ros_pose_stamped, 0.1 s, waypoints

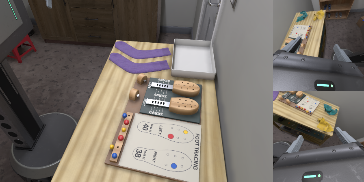R 212 -589 1177, 80 13 -58, 39 -85 34, 110. L 385 49 1237, 20 -78 -59, -93 3 -36, 110. Base. Camera 801 -766 1558, -11 70 -70, 99 12 -3
right_pose: {position: {x: 0.2119, y: -0.5891, z: 1.1772}, orientation: {x: 0.849, y: 0.263, z: 0.454, w: 0.062}}
right_gripper: {position: 0.1100}
left_pose: {position: {x: 0.3849, y: 0.0489, z: 1.2367}, orientation: {x: 0.560, y: -0.694, z: 0.412, w: 0.186}}
left_gripper: {position: 0.1100}
base: {forward: 0.0000, left: 0.0000, turn_left: 0.000}

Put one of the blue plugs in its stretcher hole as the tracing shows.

right_pose: {position: {x: 0.2131, y: -0.5901, z: 1.1761}, orientation: {x: 0.850, y: 0.263, z: 0.453, w: 0.062}}
left_pose: {position: {x: 0.3873, y: 0.0482, z: 1.2359}, orientation: {x: 0.561, y: -0.694, z: 0.411, w: 0.187}}
base: {forward: 0.0162, left: -0.0004, turn_left: -0.057}
